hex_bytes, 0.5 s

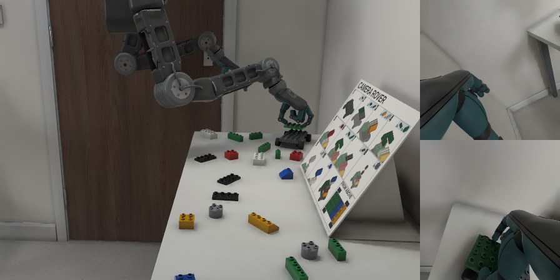R 304 392 1497, 7 98 16, 90 1 -43, 35, tips 15 13 113, 15 81 114, 6 44 66, -10 42 59. L 96 329 1856, 1 100 0, -100 1 -6, 96, tips 15 12 123, 21 -106 124, 4 -106 125, -13 -107 122. Base. Camera 449, 0 29 96, 100 -1 0

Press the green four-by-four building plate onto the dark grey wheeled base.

7A586D86278D91F832CAE800800800800800800800800800800800800800800800800800800000800800800800800800800800800800800800800800800
